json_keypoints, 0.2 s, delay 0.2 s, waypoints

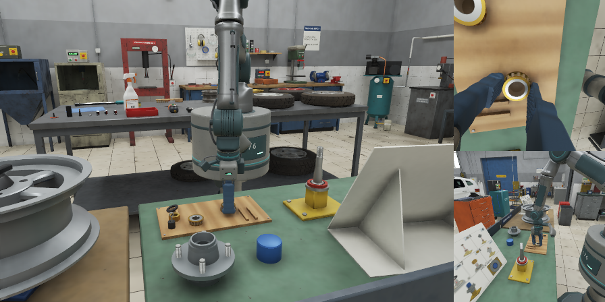R 387 -257 27, -13 9 -99, -84 52 16, 43. Base. Camera 1096 -707 418, -82 51 -27, 53 85 0
{"arm": {"points": [402.0, -267.7, 145.9, 413.0, -273.8, 22.4, 360.0, -240.7, 32.3]}, "base": [0.0, 0.0, 0.000]}

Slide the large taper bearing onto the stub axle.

{"arm": {"points": [408.2, -258.9, 195.8, 414.4, -262.9, 73.0, 369.3, -234.7, 81.7]}, "base": [-0.5, 0.3, 0.000]}
